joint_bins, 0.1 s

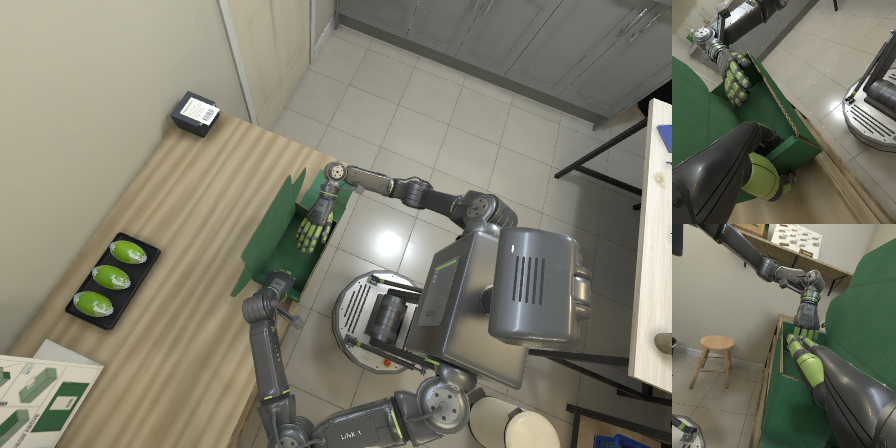R joints 26 24 -19 86 95 -88 -50, 415 -94 879, -31 47 -83, 22 88 42, 28, tips 49 106 74, 27 143 97, 4 153 102, -18 144 98, -40 123 85. L joints 72 41 -83 93 -85 64 132, 464 125 881, 5 16 -99, 6 98 16, 29, tips 17 -33 123, 21 -76 125, 4 -76 124, -13 -74 121, -28 -71 109. Torso joints 433. Base. Camera 348 190 1885, 5 -32 -94, -92 -39 9

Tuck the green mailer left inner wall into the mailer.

128 128 128 128 128 128 128 73 128 128 128 128 128 128 128 128 128 128 128 128 128 128 128 128 128 128 128 128 128 128 79 127 128 128 128 125 128 128 126 128 128 127 128 128 130 128 128 128 128 128
